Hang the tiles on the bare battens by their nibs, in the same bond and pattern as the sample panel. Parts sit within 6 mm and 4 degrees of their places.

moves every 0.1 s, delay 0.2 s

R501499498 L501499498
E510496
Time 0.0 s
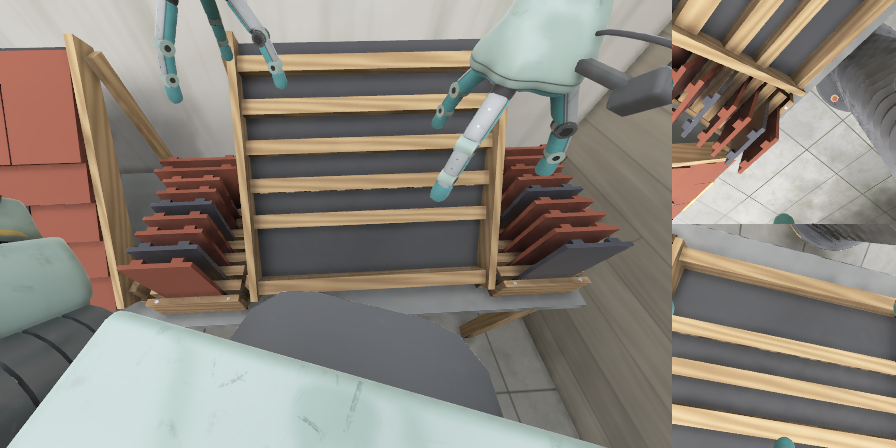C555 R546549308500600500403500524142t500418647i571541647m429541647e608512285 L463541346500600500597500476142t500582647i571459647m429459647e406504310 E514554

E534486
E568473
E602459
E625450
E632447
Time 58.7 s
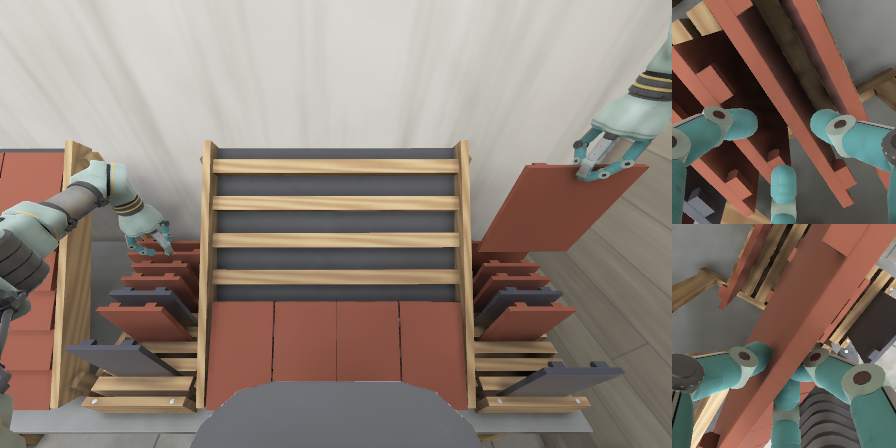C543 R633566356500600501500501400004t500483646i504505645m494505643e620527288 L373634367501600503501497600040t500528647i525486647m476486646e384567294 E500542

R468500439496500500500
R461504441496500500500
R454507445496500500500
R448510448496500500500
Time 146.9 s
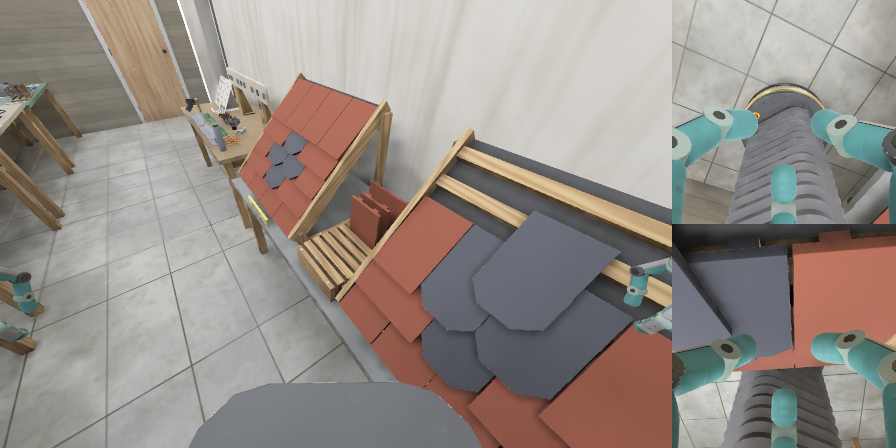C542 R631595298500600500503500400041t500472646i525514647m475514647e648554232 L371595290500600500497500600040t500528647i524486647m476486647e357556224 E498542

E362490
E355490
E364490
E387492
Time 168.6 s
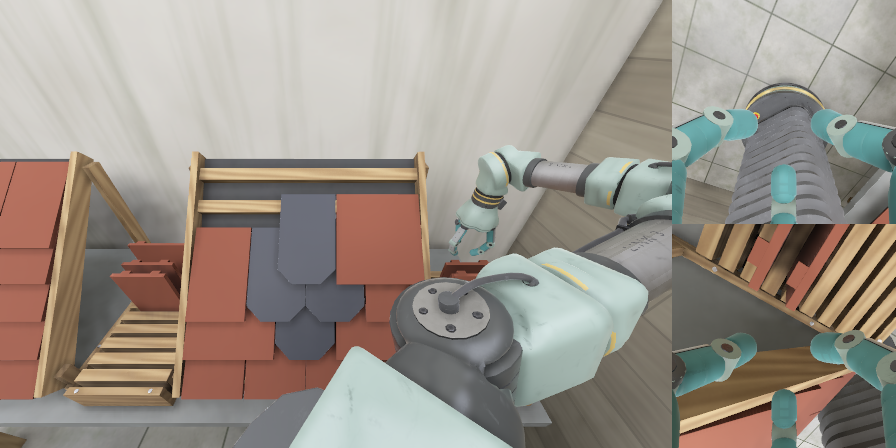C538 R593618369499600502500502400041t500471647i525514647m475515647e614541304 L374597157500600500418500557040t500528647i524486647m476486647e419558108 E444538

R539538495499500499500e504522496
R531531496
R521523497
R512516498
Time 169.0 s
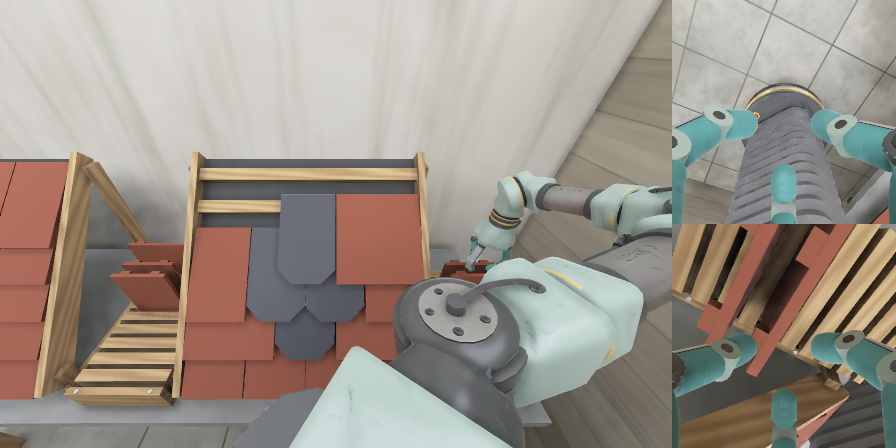C538 R607632367499600501500501400041t500471647i525514647m475515647e616547302 L374597157500600500418500557040t500528647i524486647m476486647e419558108 E444538

R506509499
hold
hold
hold
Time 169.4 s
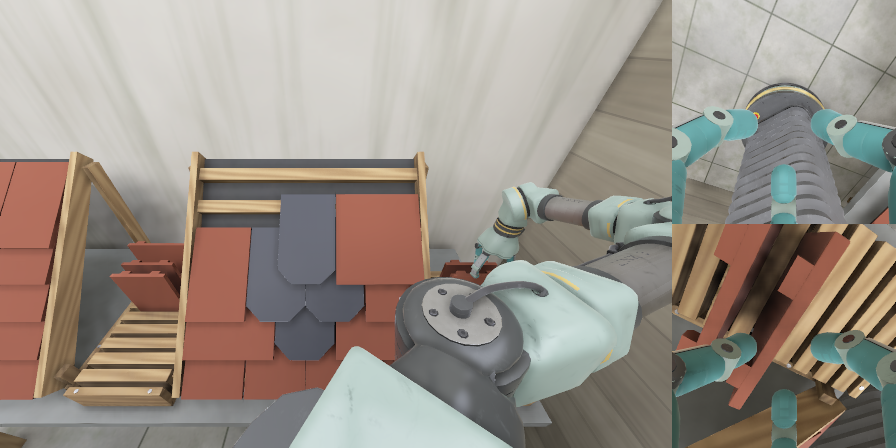C538 R611637366500600500500500400041t500471647i525514647m475515647e617551301 L374597157500600500418500557040t500528647i524486647m476486647e419558107 E444538

R500499499
hold
Rt500505500i495497500m503498500
R502500499m504497500
R502502500t500505500m504497500
R502505500t500503499i496498498m503498499
R501509500t500501500i499500500m502499500
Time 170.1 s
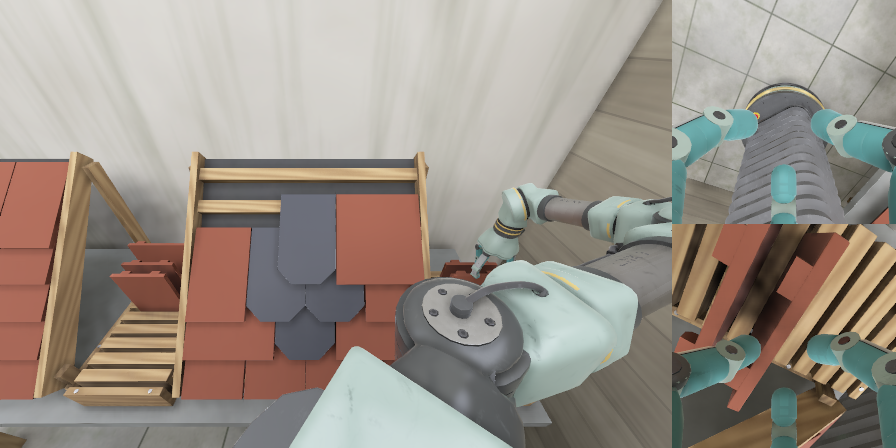C538 R611637366500600501500501400033t500476647i521512647m478513647e617551301 L374597157500600500418500557040t500528647i524486647m476486647e419558108 E444538

R501513500
R501516500
R501517499
R500517499
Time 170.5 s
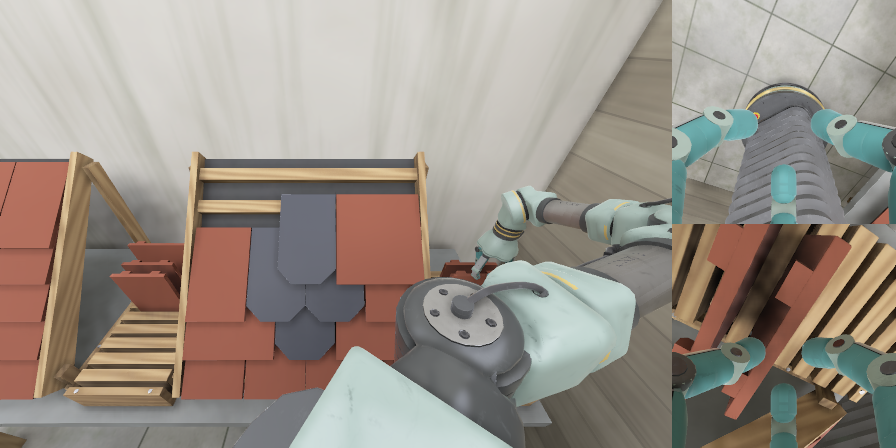C538 R612640366500600500500500400029t500477647i519511647m480511646e616553302 L374597157500600500418500557040t500528647i524486647m476486647e419558108 E444538

R500515499
R500514500
R500510500
R500507500
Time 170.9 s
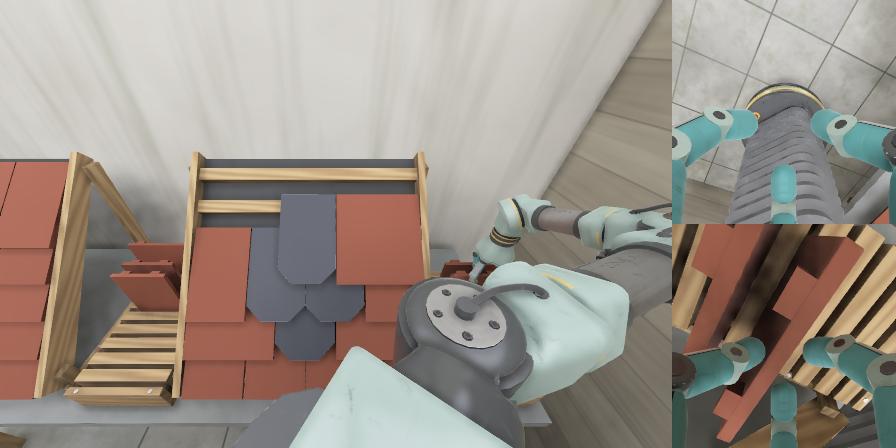C538 R612645366500600500500500400029t500477647i519512647m480511647e616556303 L374597157500600500418500557040t500528647i524486647m476486647e419558107 E444538

hold
hold
R501500499
Re500503499
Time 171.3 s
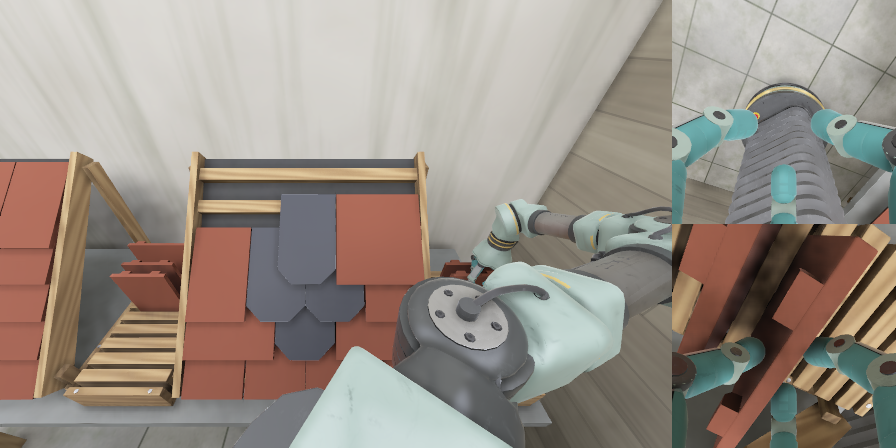C538 R612648366500600500500500400029t500477647i519512647m480511647e616558304 L374597157500600500418500557040t500528647i524486647m476486647e419558107 E444538

hold
hold
hold
Rt500505500i495497500m504498500
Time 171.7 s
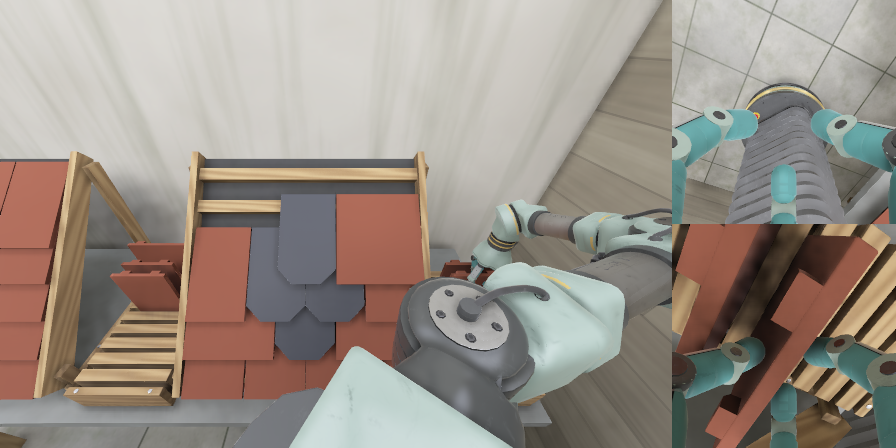C538 R612648366500600500500500400029t500477647i519512647m480511647e616558303 L374597157500600500418500557040t500528647i524486647m476486647e419558108 E444538

hold
Rt500506500i495497499m504498500
Rt500499500i494497499m504498500
Ri495497500m504498500
Ri496497500m504497500
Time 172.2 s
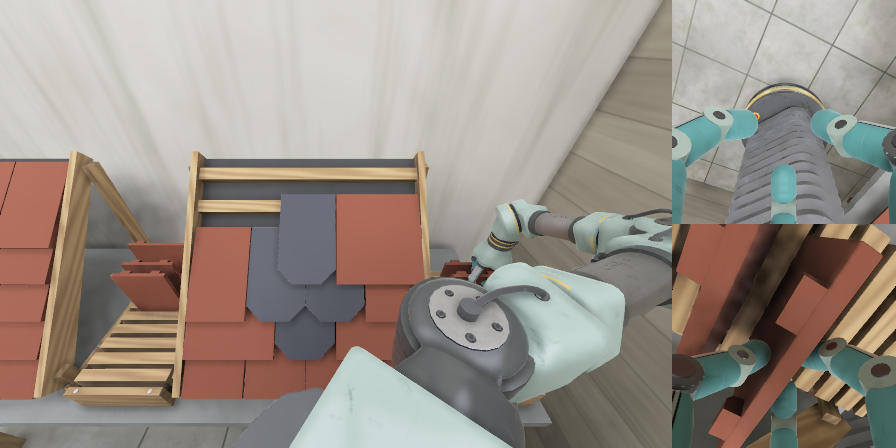C538 R612648366500600500500500400020t500482647i515509647m484509647e616558303 L374597157500600500418500557040t500528647i524486647m476486647e419558108 E444538

Ri495497500m505497500
Ri495497500m505497500
Ri495497500m505497500
Ri495497499m505497499
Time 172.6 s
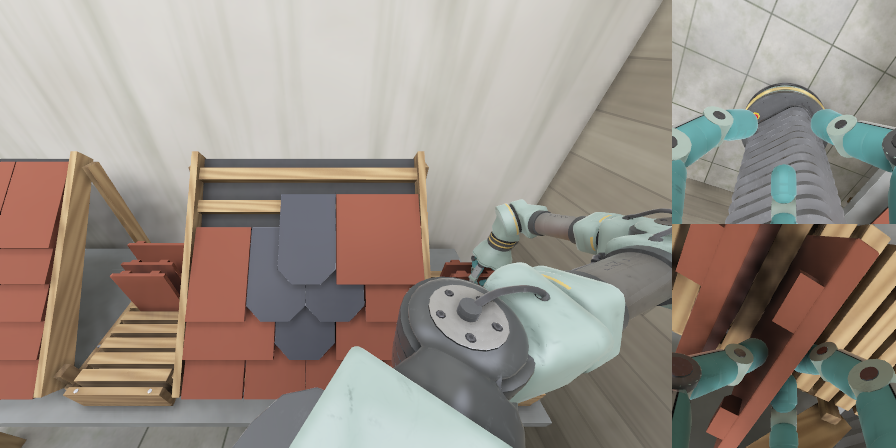C538 R612648366500600500500500400014t500479647i510506647m488507647e616558303 L374597157500600500418500557040t500528647i524486647m476486647e419558108 E444538

Ri496497499m505497499
Rt500508497i492495495m508496496
R500499500t500519491i479488484m520489485
Rt500528484i469482470m530483472
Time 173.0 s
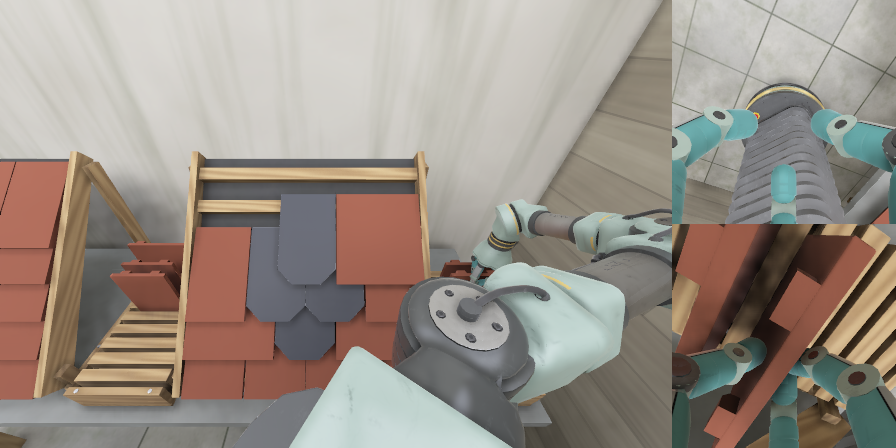C538 R612648366500600500500500400008t500478647i506504648m493504647e616558303 L374597157500600500418500557040t500528647i524486647m476486647e419558108 E444538

Rt500528483i468481468m531482470
R500496500i468481469
R500494499
R500489499t500527484
R500483499
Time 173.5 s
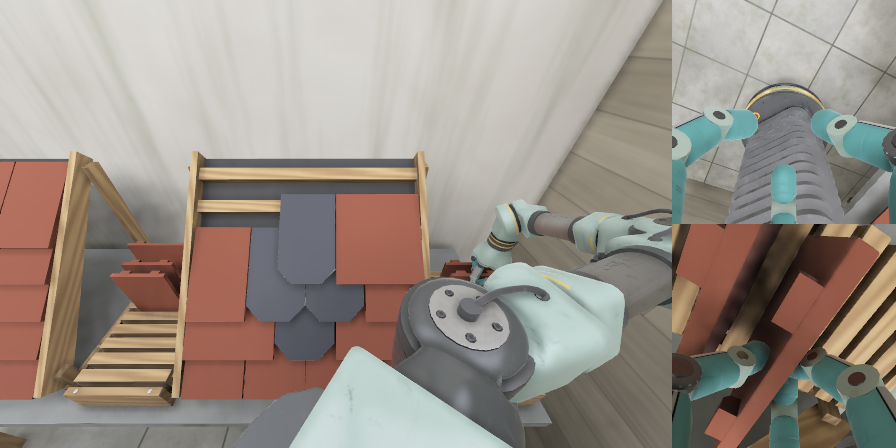C538 R612648366500600500500500400004t500482646i504503646m495503646e616558303 L374597157500600500418500557040t500528647i524486647m476486647e419558107 E444538

R500476499
R499470498
R499460498500500500500e501480495
R499454498
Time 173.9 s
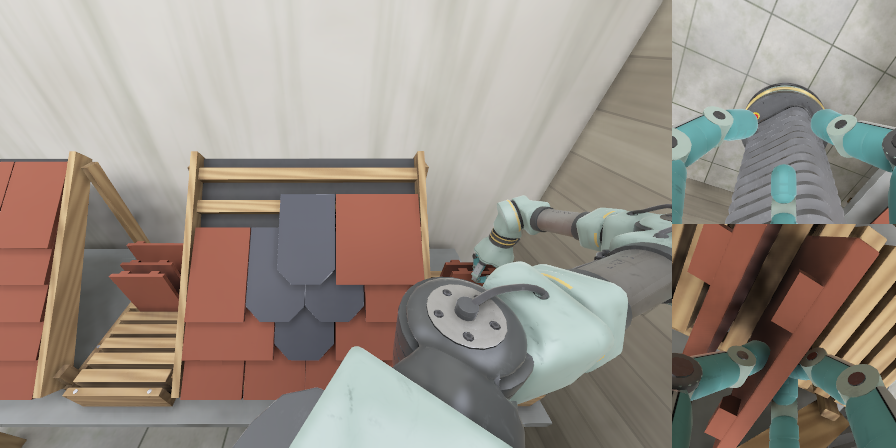C539 R612644366500600500500500400004t500482646i504503646m495503646e616555302 L374597157500600500418500557040t500528647i524486647m476486647e419558107 E444538

R500448499
R500444499
R500440499
R500436498e497467491
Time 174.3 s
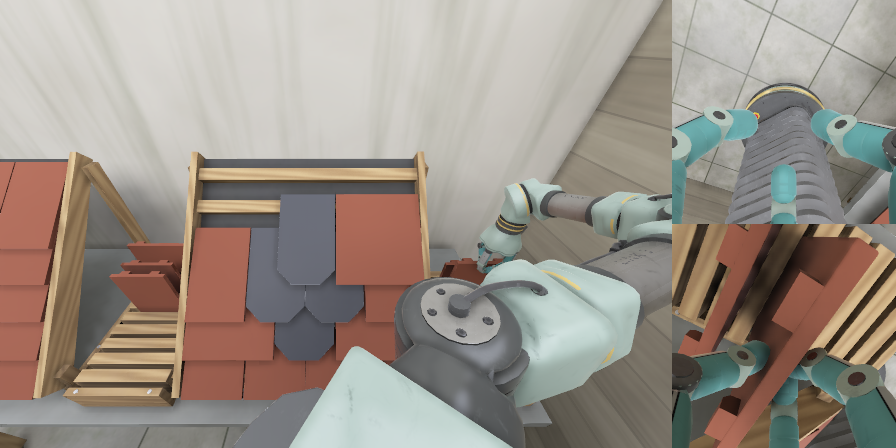C539 R612631366500600500500500400004t500482646i504503646m495503646e616547300 L374597157500600500418500557040t500528647i524486647m476486647e419558107 E444538

R500432498e496467491
R499430498e494465492
R499426498
R499423498
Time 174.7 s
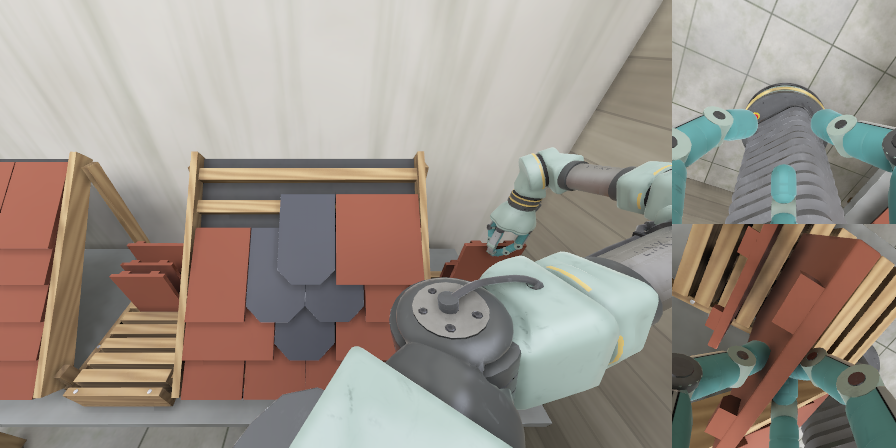C539 R612612366500600500500500400004t500482646i504503646m495503646e615537298 L374597157500600500418500557040t500528647i524486647m476486647e419558107 E444538

R498421498
R497421499
R492424499500500500500
R486427499e481462500
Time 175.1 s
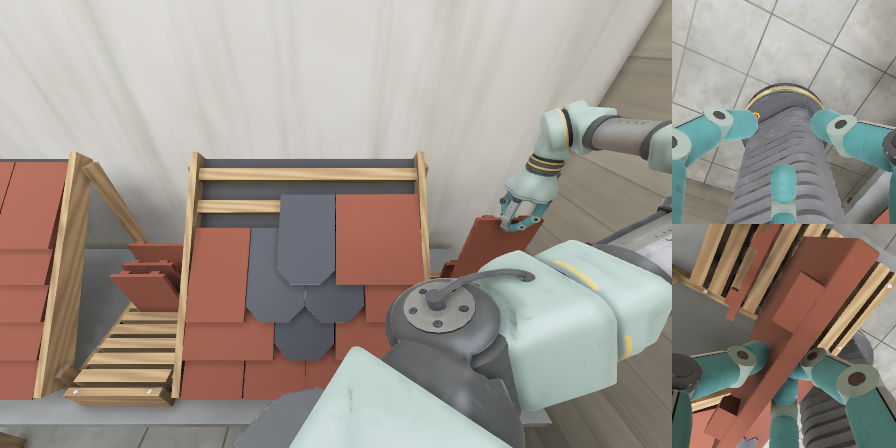C539 R611590366500600500500500400004t500482646i504503646m495503646e611523296 L374597157500600500418500557040t500528647i524486647m476486647e419558107 E444538

R477432498499500500500e480465502
R470437498499500500500e479466503
R462443499498500500500e476466505
R453448500497500500500
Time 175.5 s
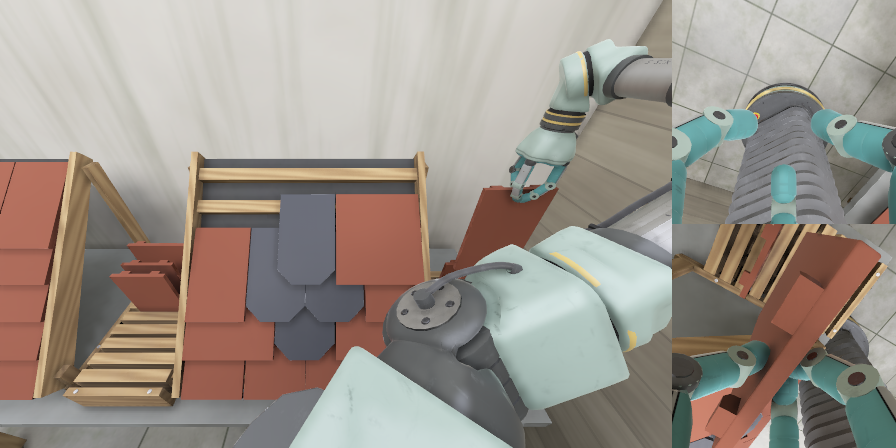C539 R606569366500600499500499400004t500482646i504503646m495503646e605512297 L374597157500600500418500557040t500528647i524486647m476486647e419558107 E444538

R445455502497500500500e480479514
R438460504497500500500e485489520
R434466507497500500500
R433470510496500501500
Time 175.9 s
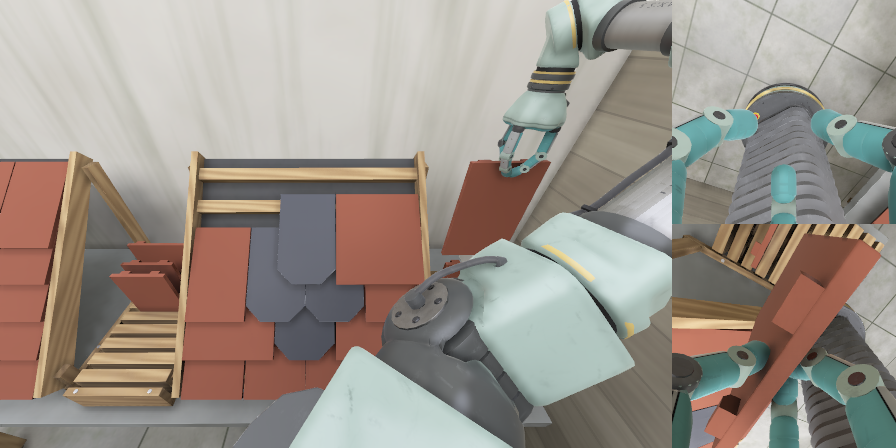C538 R593556367501600496500496400004t500482646i504503646m495503646e599504299 L374597157500600500418500557040t500528647i524486647m476486647e419558107 E444538

R433473514496500501500
R432477516496500501500
R435481519497500500500
R439487520497500500500
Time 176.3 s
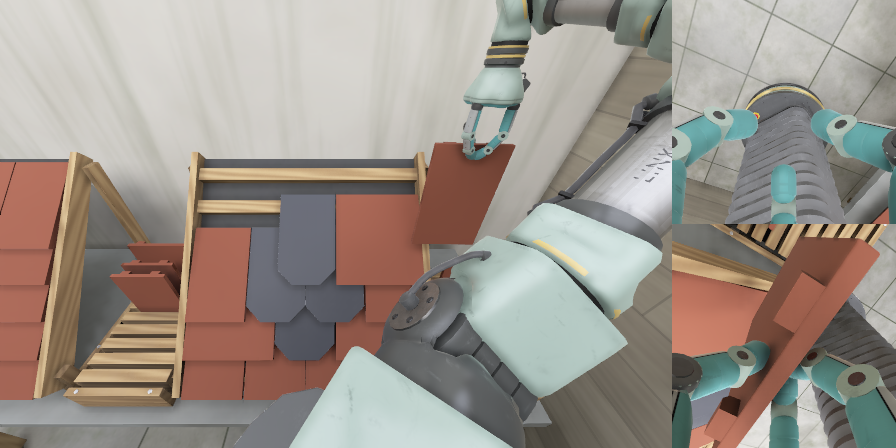C539 R570548371501600491500491400004t500482646i504503646m495503646e590500310 L374597157500600500418500557040t500528647i524486647m476486647e419558107 E444538

R447490519497501501500e468497535
R454494517e471500532
R464495514498500501500e476502526
R472497512e478500520
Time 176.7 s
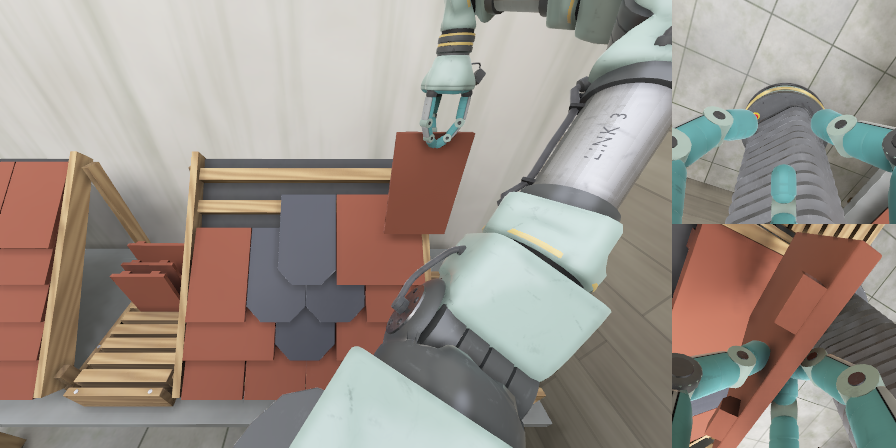C539 R552545378501599488500488401004t500482646i504503646m494503646e580498321 L374597157500600500418500557040t500528647i524486647m476486647e420558107 E444538

R481498508499500500500e483500515
R488499505e488500510
Re493500506
hold
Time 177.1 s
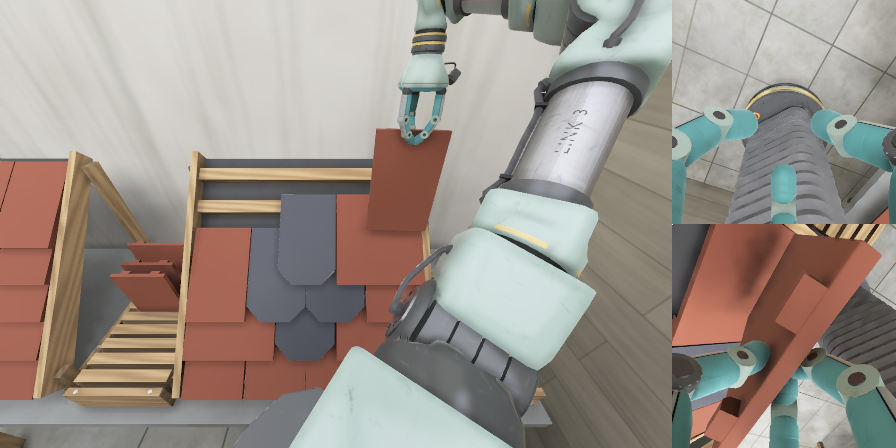C539 R545546381501599486500486401004t500482646i504503646m494503646e575498326 L374597157500600500418500557040t500528647i524486647m476486647e420558107 E444538

Rm531482471
hold
hold
R500498498
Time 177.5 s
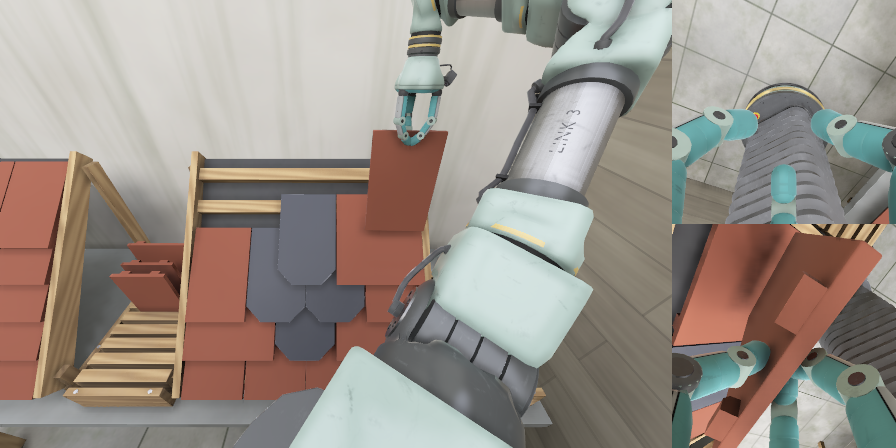C539 R544546382500599486500486401004t500482646i504503646m495503646e574498327 L374597157500600500418500557040t500528647i524486647m476486647e420558107 E444538

R500501498
R500508498
R501513499500500501500
R501517504501500501500
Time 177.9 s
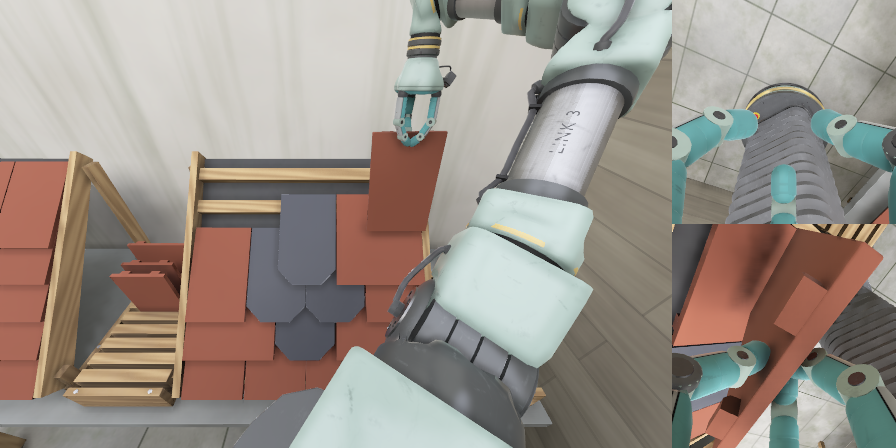C539 R544548382500599486500486401004t500482646i504503646m495503646e575499327 L374597157500600500418500557040t500528647i524486647m476486647e420558107 E444538

R501518510502500501500
R501516518504500500500
R501513526505500500500
R501512532507500500500
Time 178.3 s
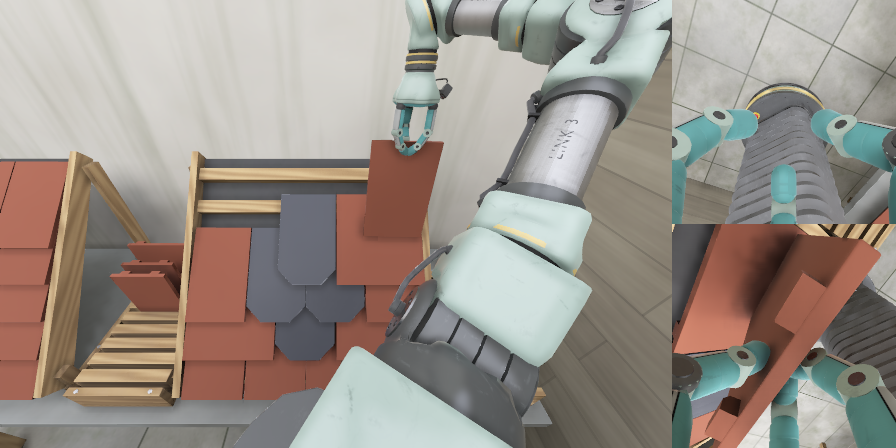C539 R544554385499599487500487401004t500482646i504503646m495503646e577504330 L374597157500600500418500557040t500528647i524486647m476486647e420558107 E444538

R501512536507500500500
R502514537508500500500t500529483
R503517537509500500500
R503518536510500500500
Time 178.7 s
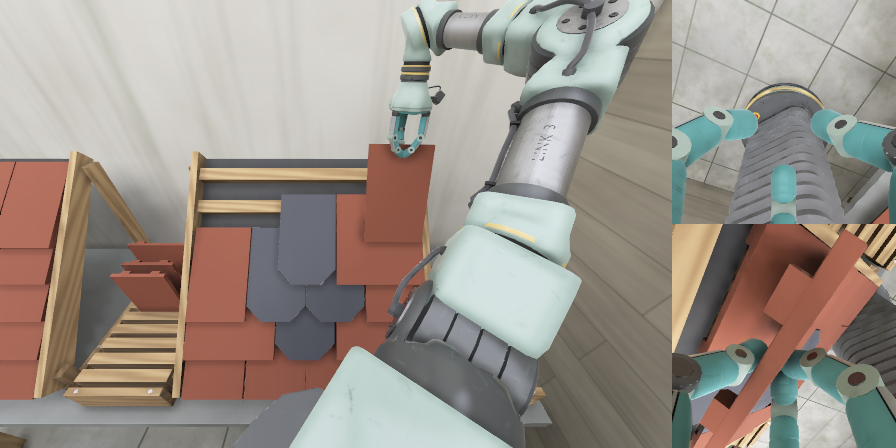C538 R544559396500600493500493400005t500479648i504503646m495503645e574507336 L374597157500600500418500557040t500528647i524486647m476486647e420558107 E444538

R503519534510500500500t500532481
R503519532509500500500
R503520530508500500500
R503520529
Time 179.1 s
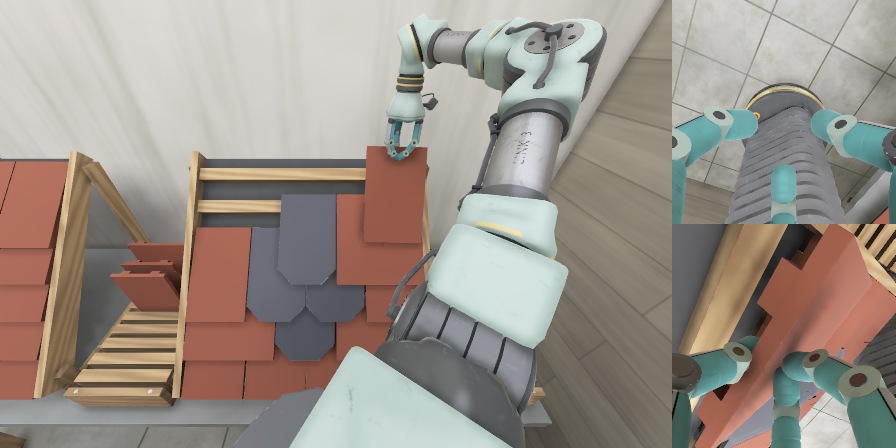C538 R544565406499600499500499400010t500477648i504507646m495507646e571513342 L374597157500600500418500557040t500528647i524486647m476486647e420558107 E444538

R503520527
R503519524507500499500t500535479
R503517520508500499500
R503514516
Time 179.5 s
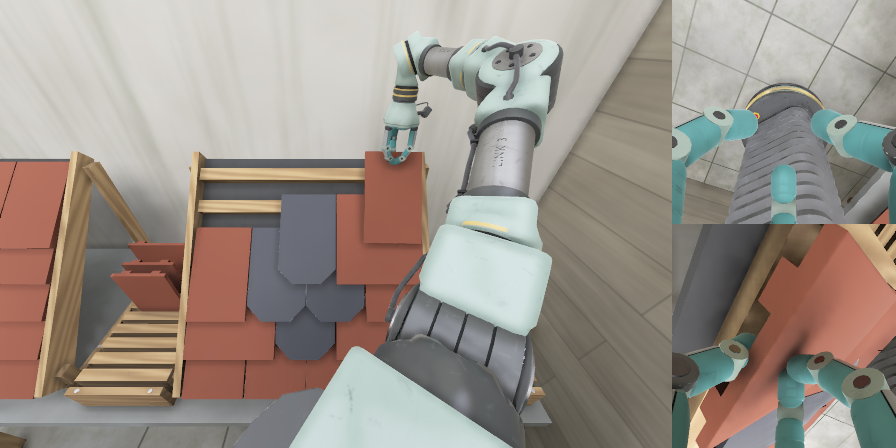C538 R545571413499600499500499400015t500474650i504509646m495509646e568516347 L374597157500600500418500557040t500528647i524486647m476486647e420558108 E444538

R503510512
R502507508
R502504506
hold
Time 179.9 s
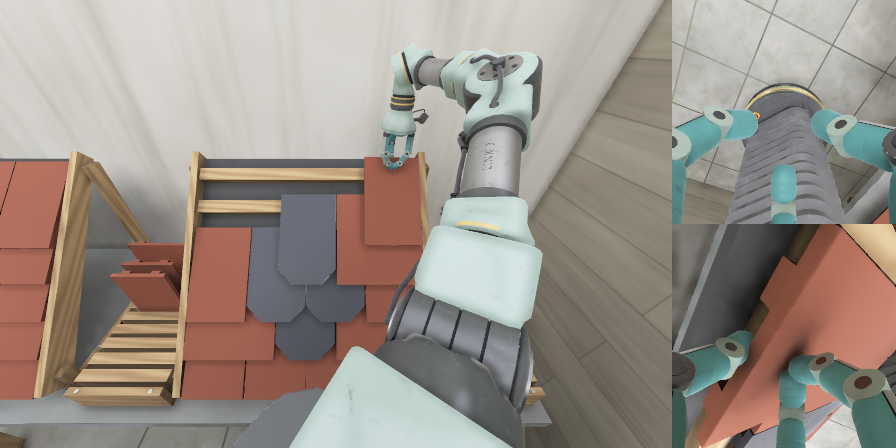C538 R545576417499600500500500400018t500471650i504510646m495510646e565520349 L374597157500600500418500557040t500528647i524486647m476486647e420558107 E444538

Rt500540478
hold
hold
hold
